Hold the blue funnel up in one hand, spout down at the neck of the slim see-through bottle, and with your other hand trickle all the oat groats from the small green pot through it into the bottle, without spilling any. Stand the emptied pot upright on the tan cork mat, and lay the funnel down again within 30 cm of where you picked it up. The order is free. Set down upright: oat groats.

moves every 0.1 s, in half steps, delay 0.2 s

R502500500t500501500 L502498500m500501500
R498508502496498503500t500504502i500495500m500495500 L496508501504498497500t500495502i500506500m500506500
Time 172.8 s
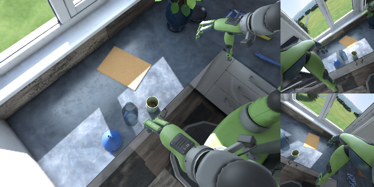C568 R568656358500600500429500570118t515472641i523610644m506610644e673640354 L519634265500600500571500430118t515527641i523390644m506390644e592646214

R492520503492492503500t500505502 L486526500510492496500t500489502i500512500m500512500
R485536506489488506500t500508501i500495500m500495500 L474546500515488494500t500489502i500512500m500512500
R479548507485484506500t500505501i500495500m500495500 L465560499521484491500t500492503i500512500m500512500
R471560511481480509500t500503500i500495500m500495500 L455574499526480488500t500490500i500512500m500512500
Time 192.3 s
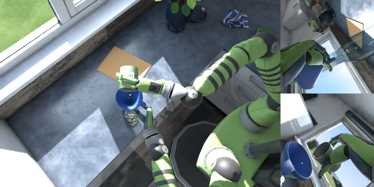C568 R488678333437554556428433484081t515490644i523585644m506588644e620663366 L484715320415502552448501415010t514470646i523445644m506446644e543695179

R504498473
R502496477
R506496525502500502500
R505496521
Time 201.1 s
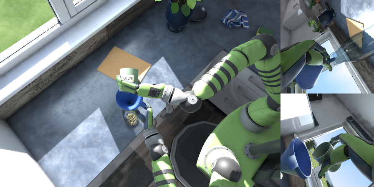C568 R488678332437546563428436475081t515490644i523585644m506588644e619663364 L484715320415502552448501415009t514470647i523446644m506446644e543694179

R503500465514500500500e480508475
R502500471518500499500
R505498517520500499500
R506498513520500499500
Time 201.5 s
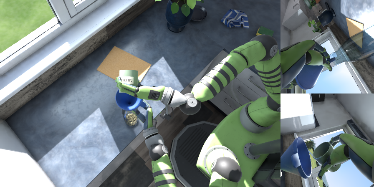C568 R487678331437541566427438470081t515490644i523585644m506588644e618663363 L484715320415502552448501415009t514470647i523446644m506446644e543694179

R502498463518500499500
R503498469516500499500 Lt502492499m500505497
R506498523514500500500
R506496540510500498500
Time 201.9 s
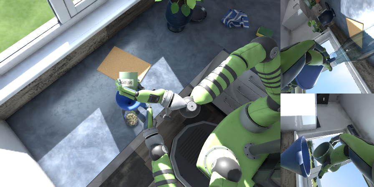C568 R487678330438534571427443463081t515490644i523585644m506588644e618663361 L484715320415502552448501415009t514470647i523446644m506446644e543694179

R505498505e494504503
R499496478495502497500
R496492488487502496500
R494490513479504495500
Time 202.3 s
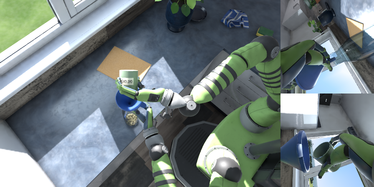C568 R488678332438531572426445460081t515490644i523585644m506588644e619662361 L484715320415502552448501415010t516471647i523445644m506446644e543694179

R492490528472504492500
R489492534466506491500
R488492536462506490500
R486494539460506488500
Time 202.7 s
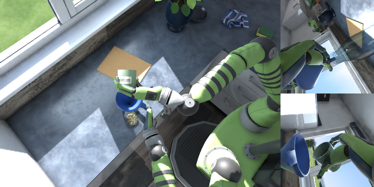C568 R486678334441542569423444469081t515490644i523585644m506588644e617664361 L484715320415502552448501415010t516471647i523445644m506446644e543694179

R487496543460508488500 Lt500491500
R486500541460506488500
R486504541458506488500
R486506541458506488500
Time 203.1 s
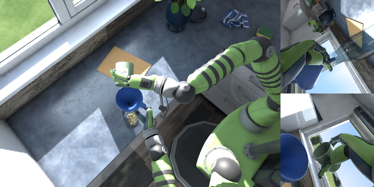C568 R483678341448562559418444486081t515490644i523585644m506588644e616665363 L484715320415502552448501415009t515470647i523445644m506446644e543694179

R487508543458508488500
R488512536460508488500
R488514536462506488500
R491512532468506489500
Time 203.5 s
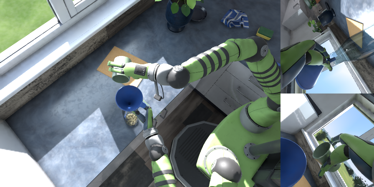C568 R481681347455578543414449504081t515490644i523585644m506588644e613669365 L484715320415502552448501415009t515470647i523445644m506446644e543694179

R492510528472504492500
R497508519479504493500
R498506514483504497500
R500502510489502498500
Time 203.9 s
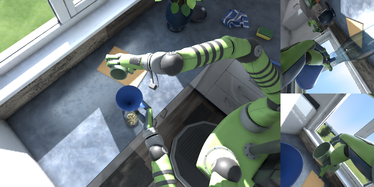C568 R479684351461588528412456516081t515490644i523585644m506588644e610673366 L484715320415502552448501415009t515470647i523445644m506446644e543694179

hold
hold
R504498499
hold
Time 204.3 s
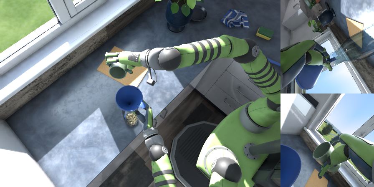C568 R478685353463590523411459520081t515490644i523585644m506588644e608675367 L484715320415502552448501415009t515470647i523445644m506446644e543694179

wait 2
R506494509496502503500 L504474501
R507490519492504503500 L504450499
R509488529489506506500 L499438494505500491500
R509488533487506506500 L494446487509500480500
R510490537487506508500 L486464478515500467500
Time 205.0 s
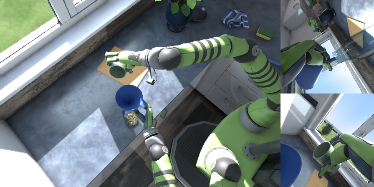C568 R478685354463590521412458521081t515490644i523585644m506588644e609675368 L484712320415502552448501415009t515470647i523445644m506446644e545692179

R509492543485508508500 L479476473518498461500
R512496551483508509500e517506542 L479486471520498458500
R511504555481510509500 L477490469518498459500
R513514557480510511500 L477492469517500457500
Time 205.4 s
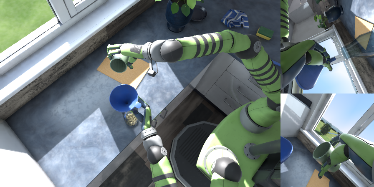C568 R479684360460590516414457528081t515490644i523585644m506588644e611674373 L482705317416512552450516415009t515470647i523445644m506446644e548693177

R512520553480510511500 L477492467517500457500t499492499m500504498
R514528548480510511500 L477492467519500456500
R513532546480510511500 L477494467520498458500
R513540543480510511500 L475496470520498458500
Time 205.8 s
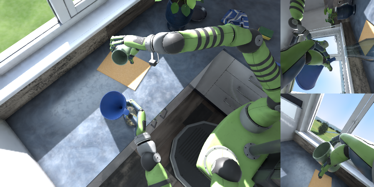C568 R480686369455589508419455539081t515490644i523585644m506588644e616675381 L478705312421529554457537418009t515470647i523445644m506446644e549697174

R512544539480510511500 L475500470519498456500
R512546535480510511500 L475504470519498456500
R511548531480510511500 L477506469517498457500
R511548529480510511500 L479512471518500459500t502492500
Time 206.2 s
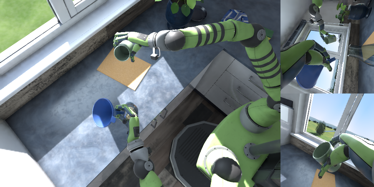C568 R481693376449586500425455549081t515490644i523585644m506588644e621676389 L473705307430542558470556423010t514470647i523446644m507445644e549701172

R510550527480510511500 L479514473518500459500
R510552525479510509500 L480520475520498458500e499512496
R510552523479510509500 L482522477519498456500e498510498
R512552522478510512500 L482526478519498456500
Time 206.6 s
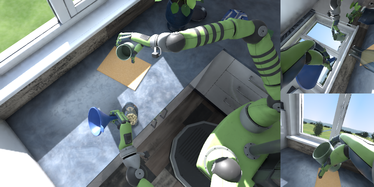C568 R482701381443582493432457559081t515490644i523585644m506588644e625678395 L469708302442552563487570430010t515470647i523445644m507446644e550703170

R512552524478510512500e512528535 L485528480519500456500
R512552524480510511500e510532535 L487532484520498458500
R510552525480510511500 L490532485520498458500
R510552523480510511500 L490534487518498459500
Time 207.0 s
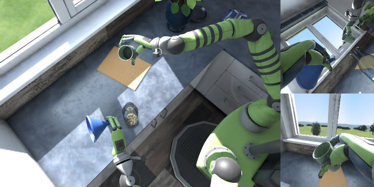C568 R483711385437576486438461568081t515490644i523585644m506588644e628682401 L466713298456558569508578438010t515470647i523445644m507446644e549706170

R510554523480512511500 L490534489520500458500
R510552523480512511500 L493536491520500458500
R510554523480510511500 L493538491519500456500
R510554525480510511500e504554536 L494538491519500456500
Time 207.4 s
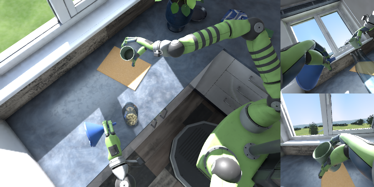C568 R484720389430569481446466577081t514490644i523585644m506588644e630688407 L465720296471559575529580447010t515470647i523445644m507446644e548710169

R512554522480510511500 L495538493519498456500
R512554522480510511500 L495538493520498458500
R510552523480510511500 L495538493520498458500
R509552521480510511500 L495540493520500458500
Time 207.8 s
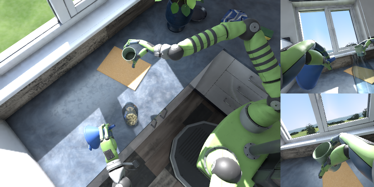C568 R485730392425562478453473584081t514490644i523585644m506588644e631696412 L464727295487556582550575457010t515470647i523445644m507446644e547714168

R509554521480510511500 L495540495520500458500
R509556519480510511500e500570526 L495540495520500458500
R509556517480510511500e500574524 L497540494520500458500
R508556515480510511500e499576522 L497540494520500458500e490516504
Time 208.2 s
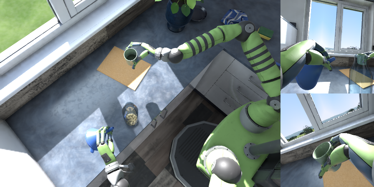C568 R486739396419554476460480589081t514490644i523585644m506588644e632706418 L463733294500547588568565466010t515470647i523445644m507446644e545719168

R508556515480510511500 L497540494520498458500
R506558513481510509500 L497540496520498458500
R506562511487508508500 L499542496519500456500
R505564507493504505500 L500542498519500456500
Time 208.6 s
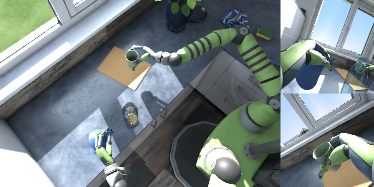C568 R487749399414545475467489594081t514490644i523585644m506588644e632718422 L463740294510535593583549473010t515470647i523445644m507446644e544723168

R505566507e499556506 L499542496520500458500
R505560507e499550504 L502542498520500458500
R505554505e498544502 L502542498520500458500
R504544501e500536502 L502540500520500460500
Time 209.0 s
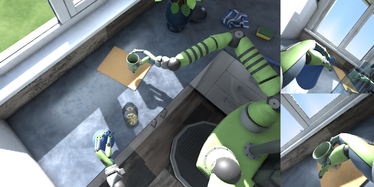C568 R487760400412540475470494595081t514491644i523585644m506588644e632729423 L462747293517520597593528478009t515470647i523445644m507446644e542727169

R504538499 L502542500518498463500
R502528500 L502542500513498470500
R502524502 L504544499509500480500
R502518502 L502540500504500489500
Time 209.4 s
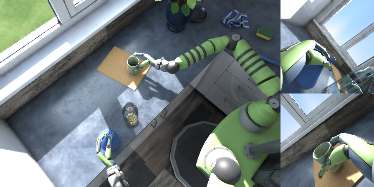C568 R487769401412540475470494595081t514491644i523585644m506588644e632736424 L462754293520503598598507480009t515470647i523445644m507446644e541732169

R502514502 L502536500i499507498m499505498
R504508499 L502522500
hold
L504500501
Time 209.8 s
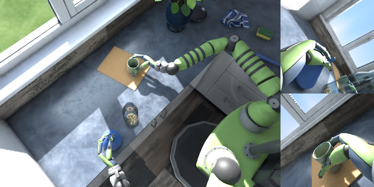C568 R487773401412540475470494595081t514491644i523585644m506588644e632738424 L462761293520497598598498480009t515470647i523445644m506446644e540737169

hold
R502498500
hold
hold
Rt501503501i500497500m500499500 Lt500496500i499504499m500503499
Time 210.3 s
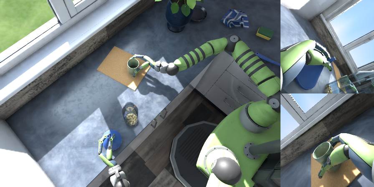C568 R487774401412540475470494595081t514491644i523585644m506588644e632739424 L462763293520497598598498480009t515470647i523445644m506446644e540738169

Rt500501500i500500501m500499500 Lt501500500i500501500m500501500
Rt500499502i500501500m500501500 Lt500501500i500499500m500499500
Rt500501501i500501500m500502500 Lt500502500i500498499m500498499
Rt500497500i500502500m500503500 Lt500502500i500498499m500498499
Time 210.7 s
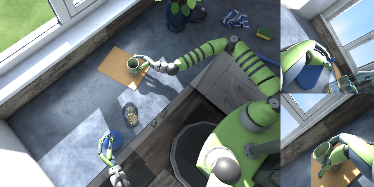C568 R487774401412540475470494595083t515490644i523586644m506589644e632739424 L462763293520498598598498480011t515471647i523444645m506445645e540738169

Rt500495498i500503500m500503500 Lt500503500i500498499m500497499
Rt500490499i500512500m500510500 Lt500510500i500492500m500491500
Rt500488498i500514500m500511500 Lt500516499i500490500m500487499
Rt500492498 Lt500511500m500492500
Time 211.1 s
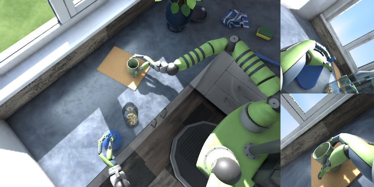C568 R487774401412540475470494595089t515487644i523589644m506592644e632739424 L462763293520498598598498480018t515474647i523441644m506441644e540738169

Rt500498499 Lt500505500i500497500
Lm500501500
Lt500499500
hold
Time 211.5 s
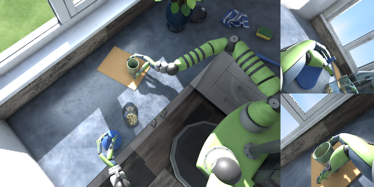C568 R487774401412540475470494595109t515479643i523602644m506602644e632739424 L462763293520498598598498480040t515486647i523432644m506431644e540738169

hold
R509496505 L499498494
R522488513 L491498481
R536480523 L481498469
R547472529e544480521 L475494457
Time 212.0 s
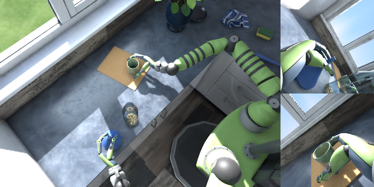C568 R487774401412540475470494595108t515480643i523602644m506602644e632739424 L462763293520498598598498480039t515486647i523432644m506432644e540738169

R558464535e557474525 L468486450502500500500
R567450540e569460528 L462474441
R567430542e571440523 L460460440
R559416537e563432516 L462446441
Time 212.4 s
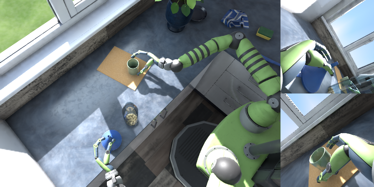C568 R494770406412540475470494595108t515479643i523602644m506602644e639735427 L458762287520497598598498480039t515486647i523432644m506432644e540733170

R547412529 L468440448
R534416521 L473442458
R527430514 L479450467
R520440511 L484456474
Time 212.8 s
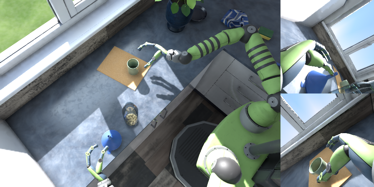C568 R504757412412540475470494595108t515479643i523602644m506602644e651725431 L450755276520497598598498480039t515486647i523432644m506432644e540723171

R515456508 L489466482e499470508
L496480488
hold
hold
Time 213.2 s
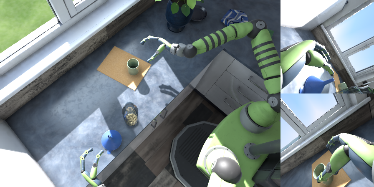C568 R508746414412540475470494595108t515479643i523602644m506602644e656715430 L447747271520497598598498480039t515486647i523432644m506432644e540716172

hold
hold
hold
hold
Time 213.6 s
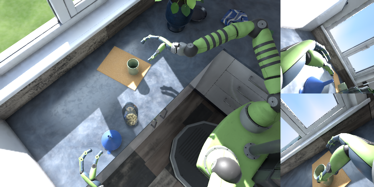C568 R508745414412540475470494595108t515479643i523602644m506602644e656714430 L446746271520497598598498480039t515486647i523432644m506432644e540715172

hold
hold
hold
hold
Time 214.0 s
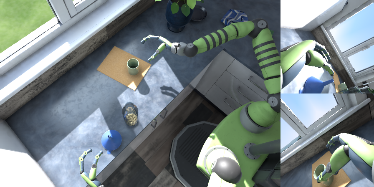C568 R508745414412540475470494595108t515479643i523602644m506602644e656714430 L446746271520497598598498480039t515486647i523432644m506432644e540715172

done
